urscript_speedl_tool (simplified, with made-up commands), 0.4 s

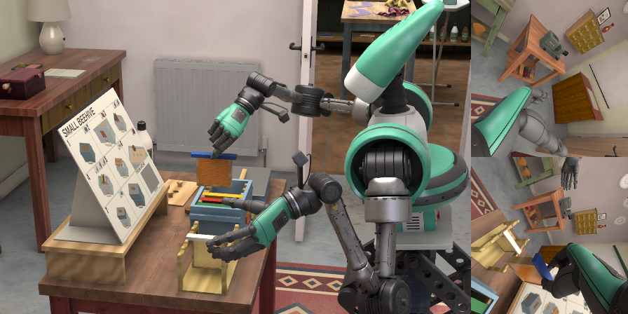R -52 649 1721, -59 80 10, -18 -1 -98, 7, tips 15 31 124, 16 61 126, 7 44 63, -10 43 56, -22 42 51. L -30 618 1247, -93 17 31, 23 -39 89, 96, tips 15 12 123, 21 -106 124, 4 -106 125, -13 -107 122, -28 -104 102. Base. Camera 952, 0 36 93, 100 0 0

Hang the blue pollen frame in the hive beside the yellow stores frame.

right: speedl(in_tool([0.019, -0.238, 0.044, 0.00, 0.00, 0.00]), a=5)
right: rq_move(255)
right: set_thumb([0.000, 0.000, 0.000])
right: set_index([0.000, 0.000, 0.000])
right: set_middle([0.000, 0.000, 0.000])
right: set_ring([0.000, 0.000, 0.000])
right: set_little([0.000, 0.000, 0.000])
left: speedl(in_tool([0.000, 0.000, 0.000, 0.00, 0.00, 0.00]), a=5)
left: rq_move(0)
left: set_thumb([0.000, 0.000, 0.000])
left: set_index([0.000, 0.000, 0.000])
left: set_middle([0.000, 0.000, 0.000])
left: set_ring([0.000, 0.000, 0.000])
left: set_little([0.000, 0.000, 0.000])
set_base([0.000, 0.000, 0.000])
